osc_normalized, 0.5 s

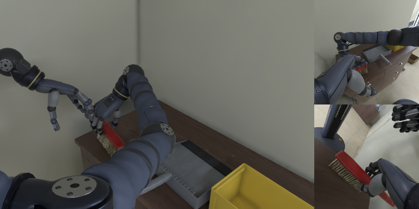R 617 -165 84, 16 13 -98, -64 77 0, 30, tips 17 24 124, 22 69 125, 4 68 125, -13 66 121, -28 66 109. L 457 -108 233, -36 -29 -89, -57 82 -4, 80, tips 15 1 124, 21 -94 126, 4 -94 125, -13 -95 122, -27 -92 108. Camera -191 -337 694, 85 -1 -53, 1 -100 2

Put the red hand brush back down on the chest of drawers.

[0.215, -0.190, 0.099, 0.000, 0.002, -0.513, 0.69, 0.000, 0.000, 0.000, 0.000, 0.000, 0.000, 0.000, 0.000, 0.000, 0.000, 0.000, 0.000, 0.000, 0.000, 0.000, 0.000, 0.000, 0.000, 0.000, 0.000, 0.000, -0.65, 0.000, 0.000, 0.000, 0.000, 0.000, 0.000, 0.000, 0.000, 0.000, 0.000, 0.000, 0.000, 0.000, 0.000, 0.000]
